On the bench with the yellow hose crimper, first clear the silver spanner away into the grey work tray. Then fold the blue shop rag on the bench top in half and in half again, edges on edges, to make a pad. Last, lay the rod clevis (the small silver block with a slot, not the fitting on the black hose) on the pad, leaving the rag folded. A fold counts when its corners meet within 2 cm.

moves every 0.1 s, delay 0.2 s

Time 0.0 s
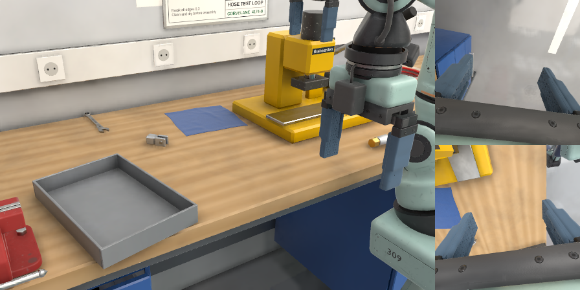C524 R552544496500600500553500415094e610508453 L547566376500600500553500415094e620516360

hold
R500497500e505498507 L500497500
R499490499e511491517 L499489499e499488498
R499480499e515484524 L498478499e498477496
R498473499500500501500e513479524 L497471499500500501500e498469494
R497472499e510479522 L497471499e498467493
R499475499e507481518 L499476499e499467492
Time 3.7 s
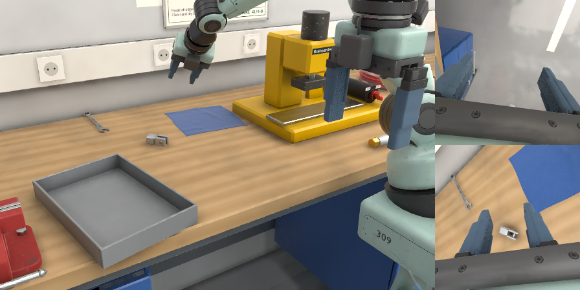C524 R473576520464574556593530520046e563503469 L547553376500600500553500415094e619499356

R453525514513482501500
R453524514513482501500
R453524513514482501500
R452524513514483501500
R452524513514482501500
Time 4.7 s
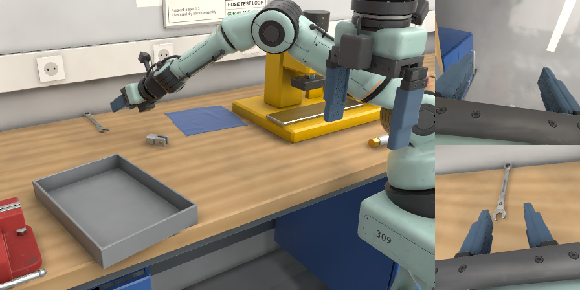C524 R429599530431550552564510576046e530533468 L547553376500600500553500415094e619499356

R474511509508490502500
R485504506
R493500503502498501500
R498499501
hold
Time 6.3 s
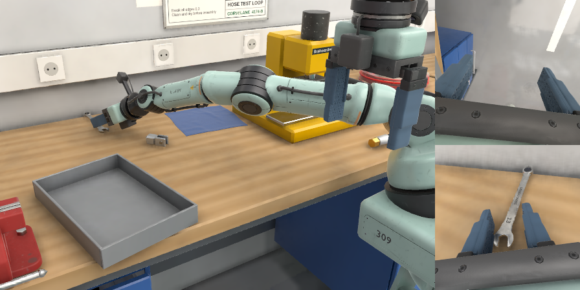C524 R413612537423544547553500585042e520570471 L547553376500600500553500415094e619499356

hold
R500502501500500500482
hold
R500502500
hold
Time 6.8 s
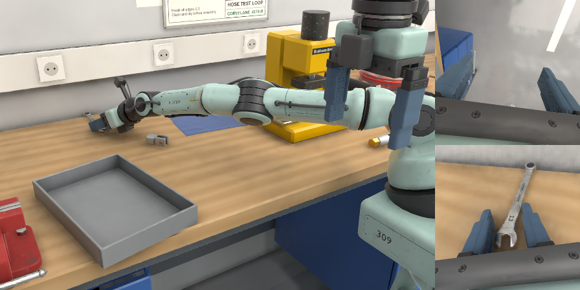C524 R411615537424544548553500585028e520575472 L547553376500600500553500415094e619499356

hold
hold
R501502501500500499488
hold
hold
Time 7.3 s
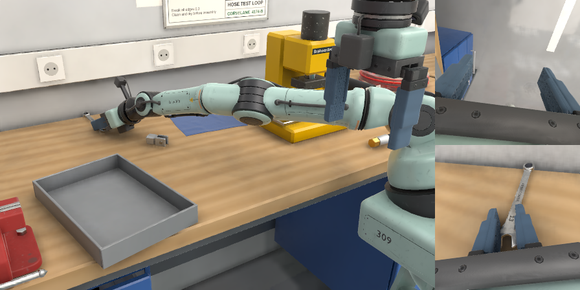C524 R411615536423543548553500585024e520575472 L547553376500600500553500415094e619499356

R501506501
hold
R501506501500500499492
R501506501500500499492
R501504501499500499492
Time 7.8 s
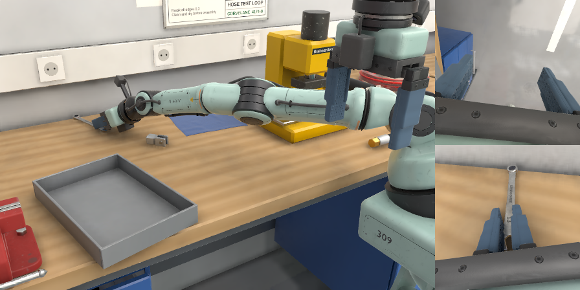C524 R411614536423543548553500585016e520575472 L548553376500600500553500415094e619499356

R503498500
R505491499
R508482498500500498495e500462492
R511474495499500498500e502455492
R513474492498500497500e504454492
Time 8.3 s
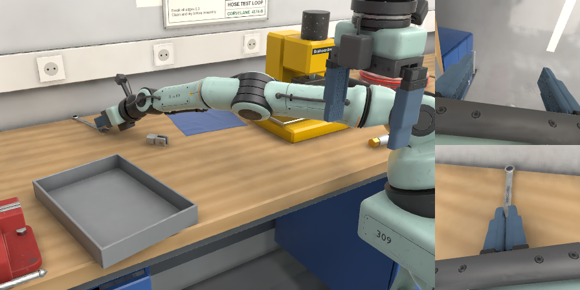C524 R412612536424544548553501585000e520571471 L547553376500600500553500415094e619499356

R510484494
hold
hold
R500500500
hold
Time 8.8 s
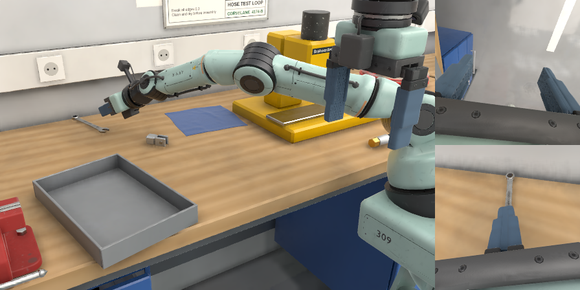C524 R416604534425547547553500585000e521556468 L547553376500600500553500415094e619498356

hold
hold
R499507497499500498540
R498513494497501496540
R497519491497501494537
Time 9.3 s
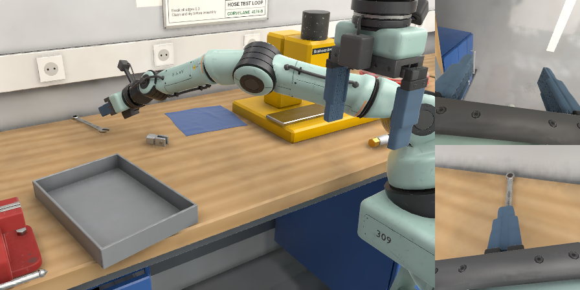C524 R416604534425547547553500585000e521555468 L547553376500600500553500415094e619498356

R497521492497502494500
R496521495
R497518499
R498514501
R499511501
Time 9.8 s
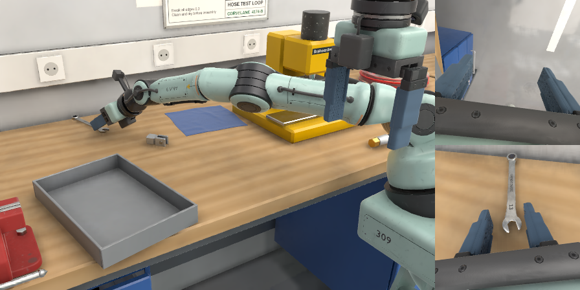C524 R415612531430554546555500584046e518565465 L547553376500600500553500415094e619498356

hold
hold
R500506501499500499500
R500506501499500499486
hold
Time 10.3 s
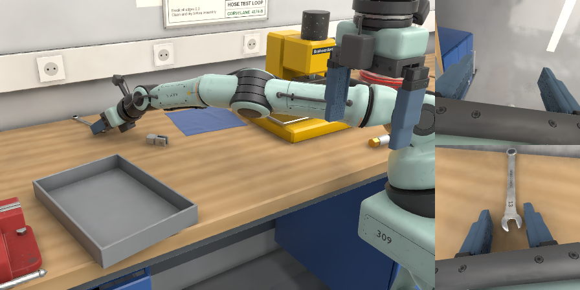C524 R414615531429553546555500584046e518569466 L547553376500600500553500415094e619498356

hold
R500505500
R500505500499500499468
hold
hold
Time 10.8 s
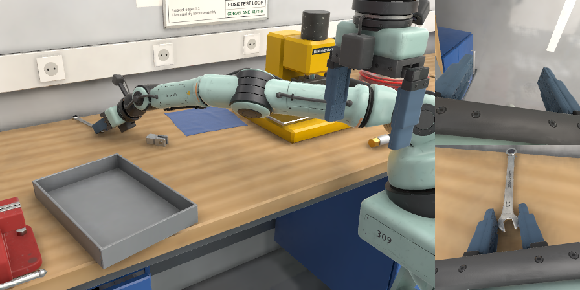C524 R414615532430554546555500584029e518569467 L547553376500600500553500415094e619498356

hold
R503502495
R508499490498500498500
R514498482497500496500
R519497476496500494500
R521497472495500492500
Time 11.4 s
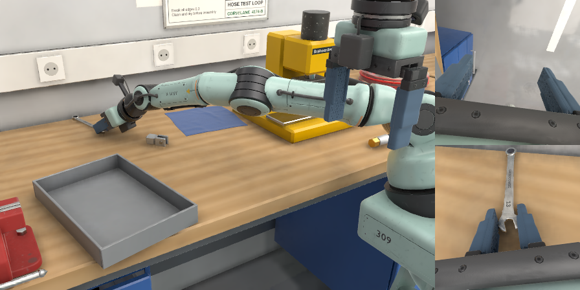C524 R415615530430555546555500584028e518566464 L547553376500600500553500415094e619498356

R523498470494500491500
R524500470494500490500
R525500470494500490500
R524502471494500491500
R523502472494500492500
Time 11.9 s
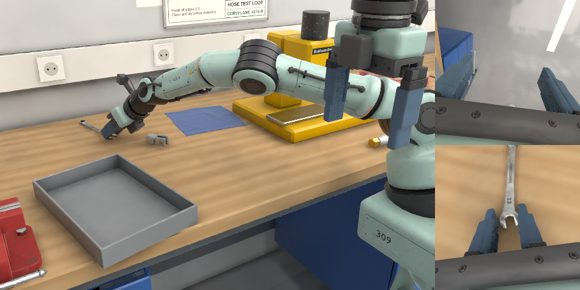C524 R425614518437566541555500584030e520550453 L547553376500600500553500415094e619498356

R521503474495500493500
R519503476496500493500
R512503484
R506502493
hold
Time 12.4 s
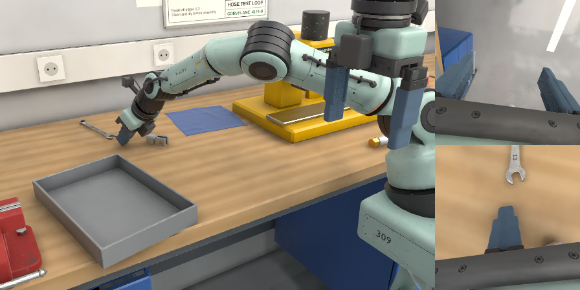C524 R435615506446576535555500584000e523541444 L547553376500600500553500415094e619498356

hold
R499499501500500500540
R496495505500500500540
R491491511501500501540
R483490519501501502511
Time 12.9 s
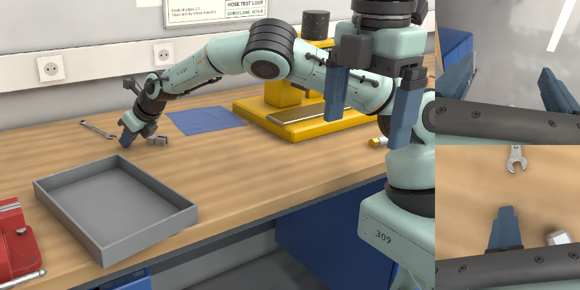C524 R437615504447578535555500584002e523540443 L547553376500600500553500415094e619498356

R477491525502501504500
R473495530503502505500
R472497532505502506500
R471499532505503507500
R472500531505502507500
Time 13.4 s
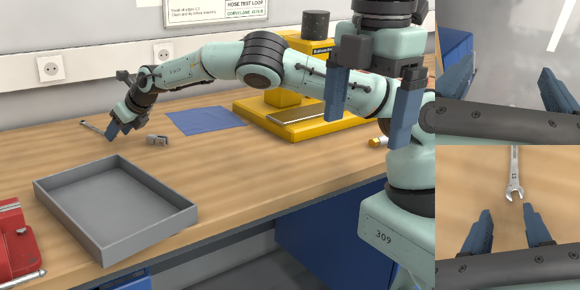C524 R429611512445575537556500583044e520548449 L547553376500600500553500415094e619498356

R478505525503502506500
R485509517502501504500
R492511508
R497510503
R499507501501500501500
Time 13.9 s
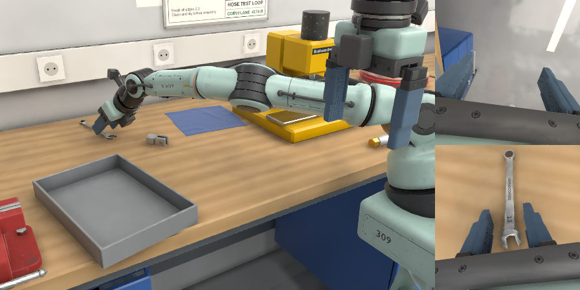C524 R418612524441568543559500581044e518565463 L547553376500600500553500415094e619498356

hold
hold
R500502500500500500460
R500502500499500500460
R500502500500500500472
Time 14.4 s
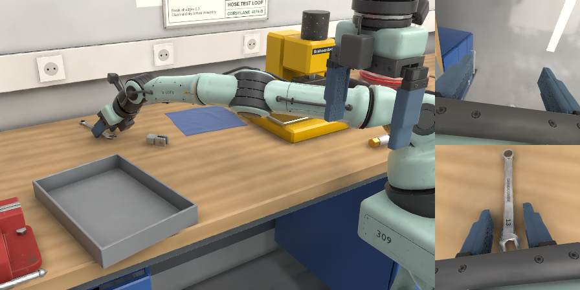C524 R417615526439566544559500581044e518568464 L547553376500600500553500415094e619498356

R500502501500500499500
R501502500
R504502495
R509502489
R516502480
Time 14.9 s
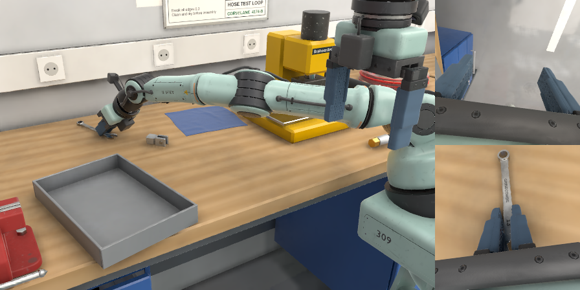C524 R417615526439566544559500581015e518568464 L547553376500600500553500415094e619498356

R521502475
R524502471
R525501471
R525501470
R524501471
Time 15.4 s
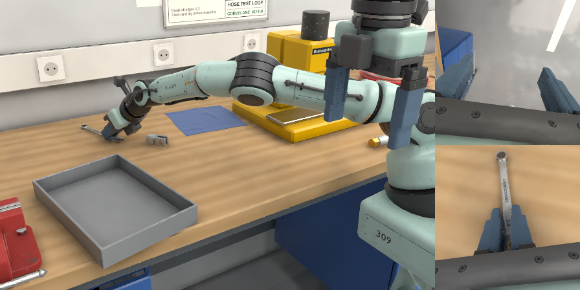C524 R424615518439566544559500581015e518555450 L547553376500600500553500415094e619498356

R523501471
R522501473
R519501478
R514501484
R508501492
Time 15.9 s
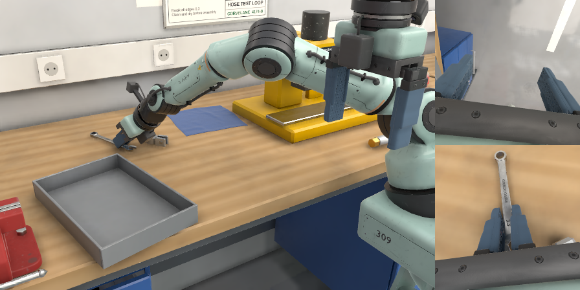C524 R435615504439566544559500581015e524539442 L547553376500600500553500415094e619498356

R503501496
hold
hold
hold
R500501501500500500517
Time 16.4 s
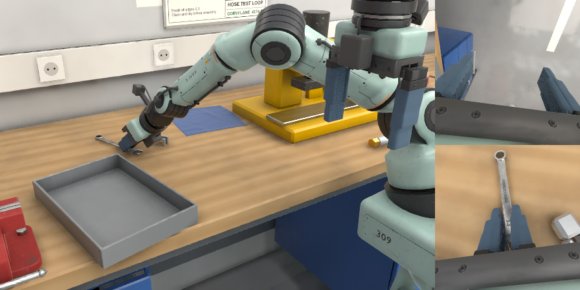C524 R439615500440566544559500581014e527534441 L547553376500600500553500415094e619498356

hold
hold
hold
R497502502498500499500
R494501505497500496500
R489498508494500492500
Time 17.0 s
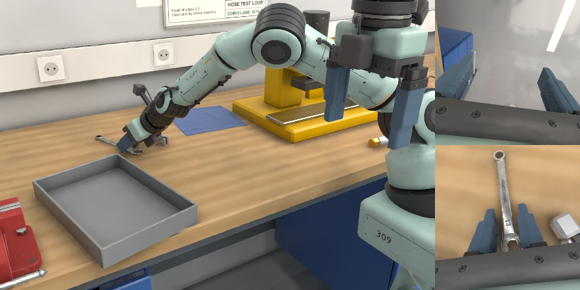C524 R439615500440566544559500581031e527534441 L547553376500600500553500415094e619498356

R482497511491500489500
R481497512489500486500
R483500513489500485500
R486503511490500486500
R490507509492500489500
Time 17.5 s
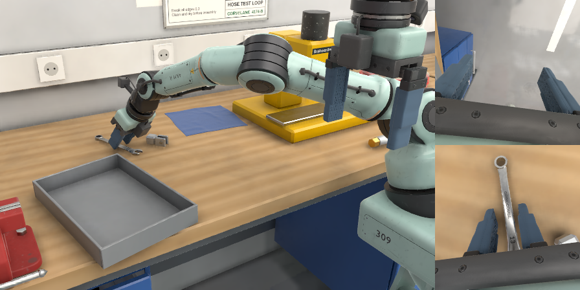C524 R433614504451580535559501581031e521546440 L547553376500600500553500415094e619498356

R494507505495500493500
hold
hold
hold
R499502500500500501468
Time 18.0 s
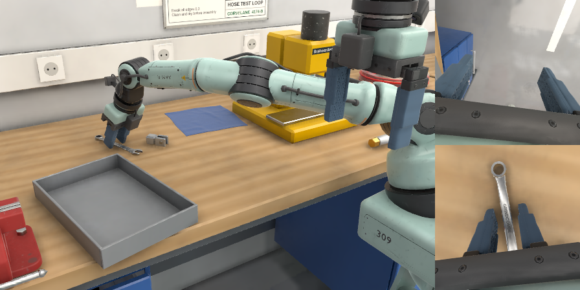C524 R430616507463589528559500580031e518559456 L547553376500600500553500415094e619498356

hold
hold
R498502498
R498497498
R499488498
R502476497
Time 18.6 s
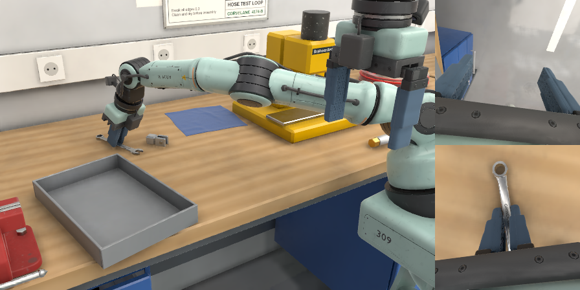C524 R430616508462588528560500580012e518559456 L547553376500600500553500415094e619498356

R508466496
R511465495
R512469496
R509479497
R505489499
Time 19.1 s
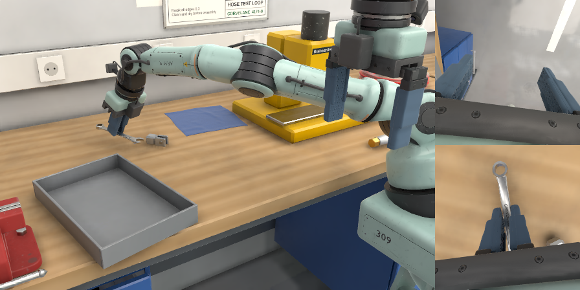C524 R431608506462588528559500580012e519551453 L547553376500600500553500415094e619498356

hold
R500499500
hold
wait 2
Re497508497
Re495514494
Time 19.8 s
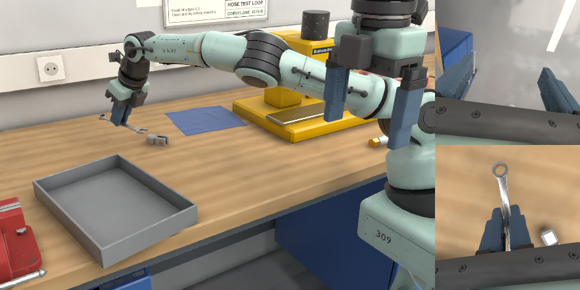C524 R434600506462588528560500580012e521547451 L547553376500600500553500415094e619498356

Re494517493
Re495517494
Re495517495
Re495518497
Re495518498
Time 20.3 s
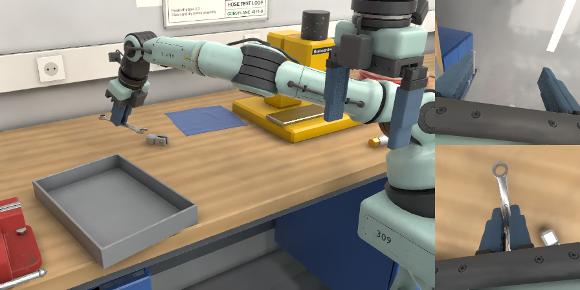C524 R434600506462588528560500580012e519552448 L547553376500600500553500415094e619499356

R500500498e496517497
R501500490e497511489
R502500479e499504478
R503499464500501500500e502500464
R504499453
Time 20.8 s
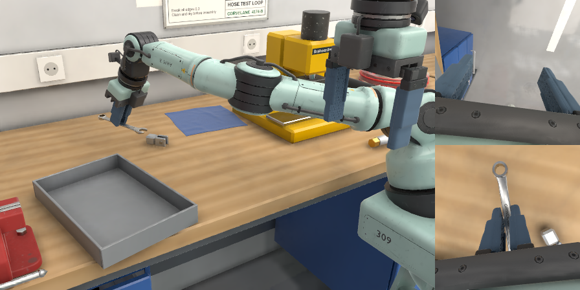C524 R434600505462588528559500580012e517560446 L547553376500600500553500415094e619499356

R505499445500502499500
R505499442
R505499442500502499500
R505499441
R505499441500502500500
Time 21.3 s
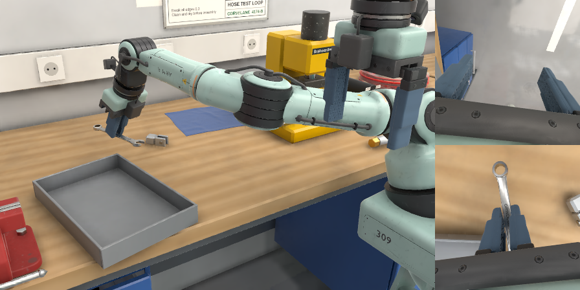C524 R436600484463588528561500579012e520559427 L547553376500600500553500415094e619499356

R505499441
R505499442500502500500e515506466
R505499442e515507470
R505502443500502499500
R505507448
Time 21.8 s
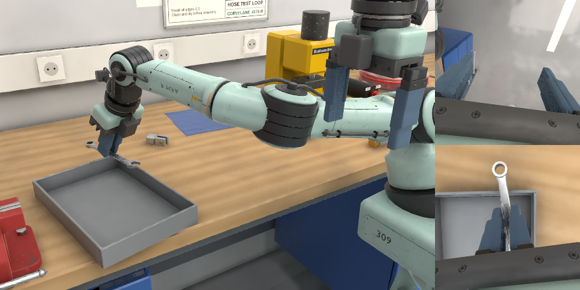C524 R439599457463588529563500578012e528560409 L547553376500600500553500415094e619499356

R504519463500501500500
R502529479
R500533492
R499528498
R500521501
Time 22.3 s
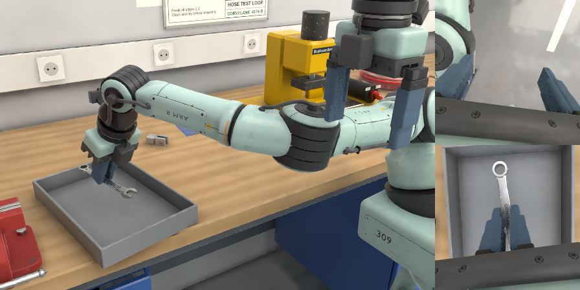C524 R441603437464588530564500577012e533565399 L547553376500600500553500415094e619499356

R500515501500500500517
R501509500
hold
hold
hold
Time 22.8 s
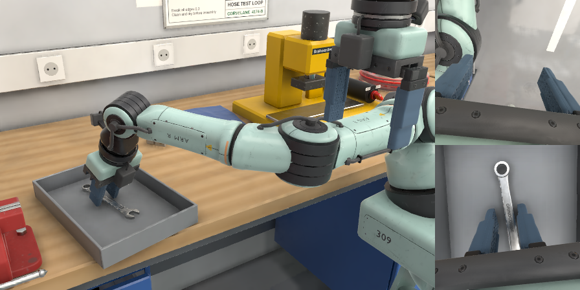C524 R441615436464588530564500577029e534570397 L547553376500600500553500415094e619499356

hold
R500490500
R500479500
R500462502e498483504
R502455506500500500540e497484506
R506452518e495488508
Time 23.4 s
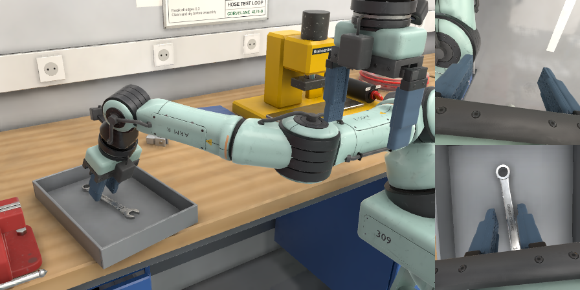C524 R441610436464588530564500577029e534568398 L547553376500600500553500415094e619499356

R512457530e495492509
R517463542
R519469549e498478509
R520473552e498473511
R519476549
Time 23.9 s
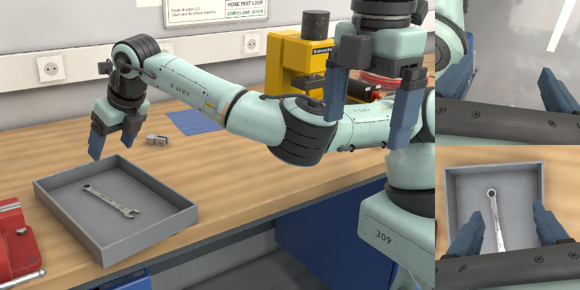C524 R446590447464588530564500577069e532562401 L547553376500600500553500415094e619499356

R516482539
R512487529
R506493516
R502496507
hold
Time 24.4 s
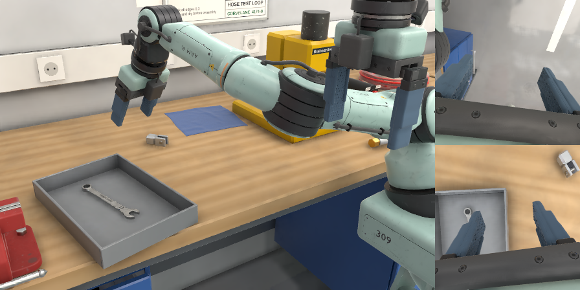C524 R453581466464588530564500577069e531553406 L547553376500600500553500415094e619498356

hold
hold
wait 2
R498500500499500502500
R495499500498501504500
R493498500496501506500e502493501
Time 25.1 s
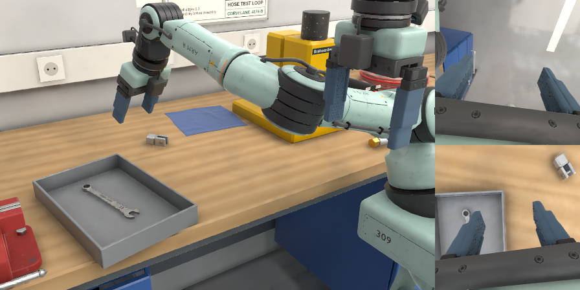C524 R453581467464588530564500577069e531552407 L547553376500600500553500415094e619498356

R490497500495502508500e503489501
R488496500494502510500e505485501
R486495500493503512500e506483502
R484495499492504514500e507481502
R483495499490506516500e508479503
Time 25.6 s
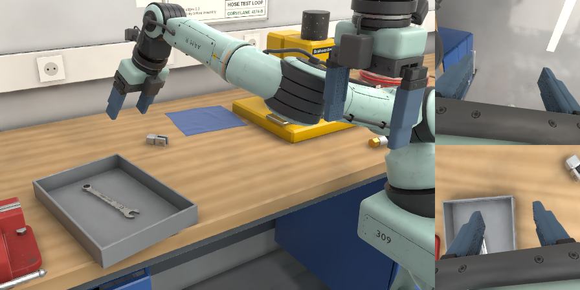C524 R449580467456586526565511575069e532548407 L547553376500600500553500415094e619498356

R483494498488507517500e509477504
R483494497487508517500e510475505
R484494496486510518500e512473506
R485495494484512518500e514471507
R487497493483514518500e515471509
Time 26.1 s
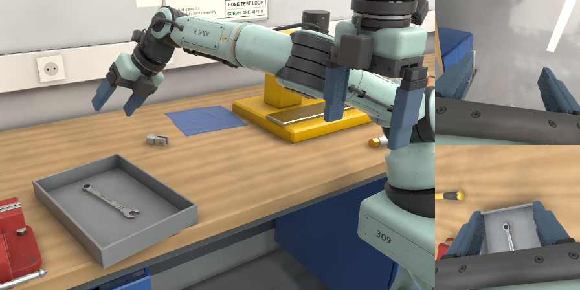C524 R441577466436575516566542563069e535539409 L547553376500600500553500415094e619498356

R491497496483517517500e515471510
R496495505484521516500e515474510
R503492520485527516500e514477510
R510490535487532516500e513480510
R518489543488535516500e512482510
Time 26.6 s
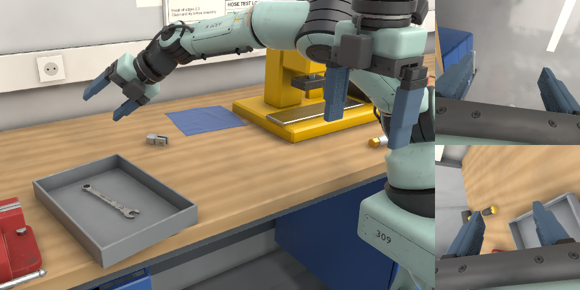C524 R436575466422560517562573529069e542526413 L547553376500600500553500415094e619498356

R525490547489537516500e512483510
R531491553490538517500e509484513
R536491568493541517500e503487520
R542492584495542513500e495491529
R549495591496542508500e490495534
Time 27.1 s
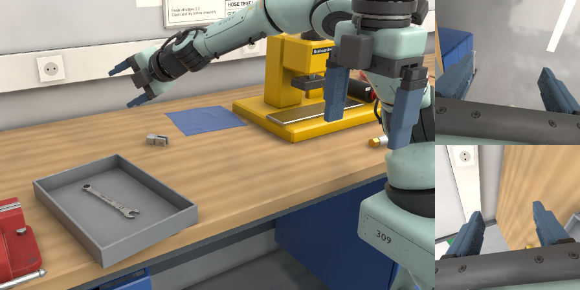C524 R444571484426547548547587486069e547517418 L547553376500600500553500415094e619498356

R557502587494541503500e490497536
R566510575491541500500e491498536
R572517562486540498500e494498536
R574524546481539497500e496497536
R573531533477537495500e498498538
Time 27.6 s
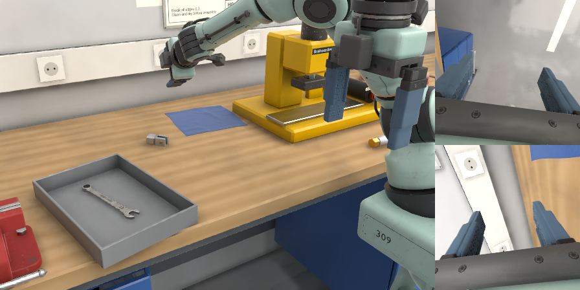C524 R471571525470548583513588454069e544515433 L547553376500600500553500415094e619498356

R566532525478532494500e496501539
R554529525484524493500e494506538
R543523527490518492500e493509536
R538518529494515492500e494511535
R537514529495515493500e496510534
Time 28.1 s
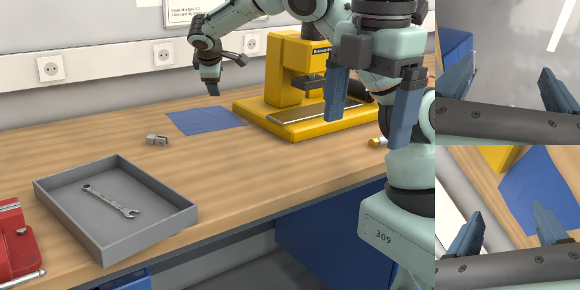C524 R498583539512570570491571430069e541515450 L547553376500600500553500415094e619498356

R538512527496514494500e499509532
R538509524496514495500e502507531
R536509517495515497500e506504530
R532508509494517501500e510501529
R527507501493519505500e514497526
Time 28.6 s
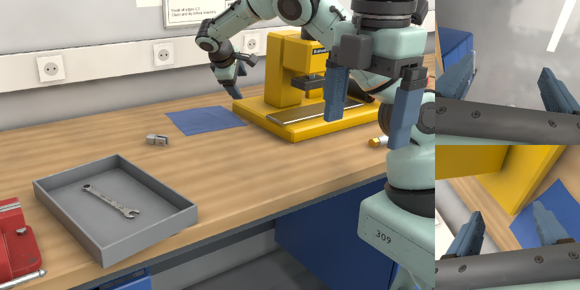C524 R517590553538573557481566428069e540519465 L547553376500600500553500415094e619498356

R522504495493519507500e516495523
R512502489493519511500e518493519
R495501479493520516500e519490513
R477499469492520522500e519488507
R465494462492520525500e518487502
